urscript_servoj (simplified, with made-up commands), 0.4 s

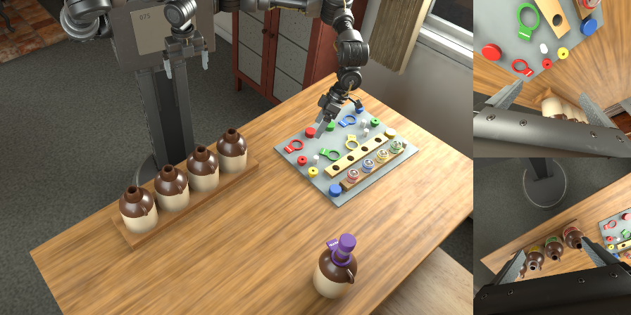R joints 129 0 -87 122 -69 34 -141, 317 10 412, 0 0 -100, 0 100 0, 110. L joints 89 60 -97 85 -68 22 -10, 533 406 194, 5 -43 -90, 78 -54 30, 110. Torso joints 762. Base. Camera 1370 -266 1234, -60 25 -76, 39 92 0
right: servoj([2.2532, 0.0045, -1.5250, 2.1253, -1.2026, 0.5900, -2.4617])
right: rq_move(0)
left: servoj([1.5514, 1.0518, -1.6936, 1.4891, -1.1836, 0.3796, -0.1745])
left: rq_move(0)
set_torso([0.762])
set_base([0.000, 0.000, 0.0000])

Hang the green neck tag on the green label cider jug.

right: servoj([2.2554, 0.0050, -1.5232, 2.1243, -1.2030, 0.5930, -2.4621])
left: servoj([1.7358, 0.9599, -1.9692, 1.4336, -1.2203, 0.3035, -0.4491])
set_torso([0.761])
